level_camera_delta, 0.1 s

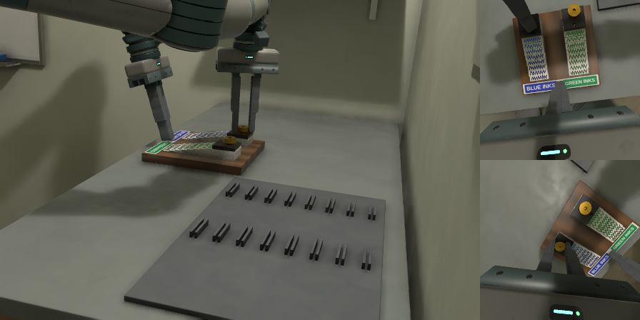R 24 275 1127, 0 100 0, -99 0 -14, 25. L -143 303 1119, 29 95 -8, -26 0 -97, 0. Base. Camera 338, 2 30 95, 100 -6 0

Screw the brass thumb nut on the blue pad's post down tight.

R500500500500502500488 L500502501500500500500 B500500500
